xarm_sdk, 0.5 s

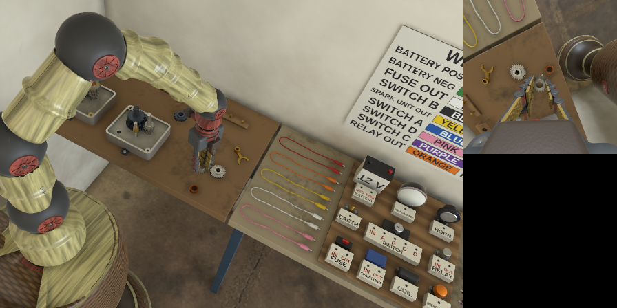R 457 -176 104, 0 -1 -100, -95 30 -1, 25. Base. Camera -192 -467 1169, 56 18 -81, 50 -85 16
arm.set_servo_cartesian([456.7, -176.0, 103.6, -179.6, -0.4, -107.6])
arm.set_gripper_position(160)
base.move(0.0, 0.0, 0.0)

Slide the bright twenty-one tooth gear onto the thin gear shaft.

arm.set_servo_cartesian([480.9, -60.3, 149.5, -179.7, 0.3, -104.3])
arm.set_gripper_position(2)
